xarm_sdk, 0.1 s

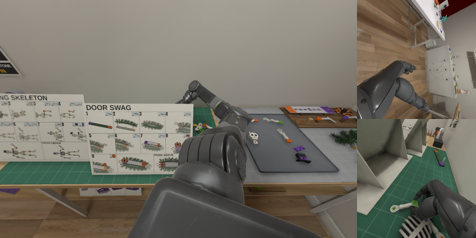R 235 -612 30, -11 40 -91, 94 33 3, 8, tips 15 30 124, 16 63 126, 6 44 72, -10 41 63, -21 40 56. L 403 608 103, 100 0 -6, 3 -82 57, 96, tips 15 12 123, 21 -106 124, 4 -106 125, -13 -107 122, -28 -104 102. Base. Head -69 41. Camera 29 -80 556, 25 -70 -66, -93 -36 2
right.set_servo_cartesian([234.9, -611.5, 30.0, 178.4, -24.5, 110.0])
right.set_gripper_position(73)
right.move_thumb(14.9, 30.2, 124.5)
right.move_index(15.6, 62.9, 125.9)
right.move_middle(6.2, 43.8, 72.0)
right.move_ring(-9.5, 40.7, 62.5)
right.move_little(-21.3, 39.7, 56.0)
left.set_servo_cartesian([403.2, 607.7, 102.8, 95.7, -55.3, 85.4])
left.set_gripper_position(850)
left.move_thumb(15.1, 12.0, 123.1)
left.move_index(21.1, -105.7, 124.2)
left.move_middle(4.0, -106.2, 125.3)
left.move_ring(-12.5, -106.9, 121.5)
left.move_little(-28.1, -104.4, 102.2)
base.move(0.0, 0.0, 0.0)
head.move(-69.2, 41.1)

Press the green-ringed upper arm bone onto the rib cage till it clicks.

right.set_servo_cartesian([223.1, -622.8, 48.1, 178.4, -24.4, 110.1])
right.set_gripper_position(207)
right.move_thumb(14.9, 20.3, 124.4)
right.move_index(14.7, 74.7, 124.9)
right.move_middle(6.2, 43.8, 74.0)
right.move_ring(-9.5, 40.7, 64.5)
right.move_little(-21.3, 38.7, 60.0)
left.set_servo_cartesian([403.4, 607.9, 102.7, 95.7, -55.3, 85.3])
base.move(-0.1, 0.1, 0.0)
